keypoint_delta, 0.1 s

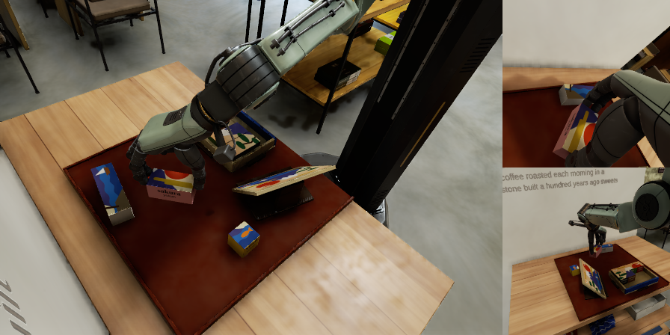R -103 483 384, 0 100 0, -99 0 14, 82, tips 18 5 149, 31 105 150, 8 106 150, -14 52 68. Base. Camera 591, 8 75 66, 99 -10 0

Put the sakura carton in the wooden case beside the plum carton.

R507498521486500519514500481t501511500i499494500m500495500r500500500 B500500500
